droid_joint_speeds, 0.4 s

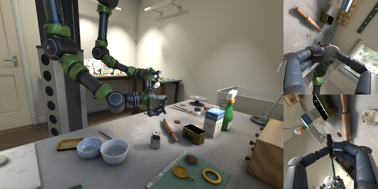R joints 3 -1 61 133 -50 64, 568 -90 137, 58 66 -48, -63 -1 -77, 5, tips 0 -12 128, 12 11 130, -12 10 130. L joints 0 -16 88 128 -47 70, 499 59 221, 58 -69 -42, 53 -7 85, 29, tips 0 23 128, 12 -23 131, -12 -23 131. Torso joints 775. Base. Camera 642 -701 360, -28 93 -25, 95 30 5

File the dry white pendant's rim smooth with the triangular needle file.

[0.00, 0.00, 0.00, -0.01, 0.01, 0.00, 1.00, 0.000, 0.000, 0.000, 0.000, 0.000, 0.000, 0.000, 0.000, 0.000, 0.00, 0.00, 0.00, 0.00, 0.00, 0.00, 0.89, 0.000, 0.000, 0.000, 0.000, 0.000, 0.000, 0.000, 0.000, 0.000, 0.000, 0.000, 0.000, 0.000]
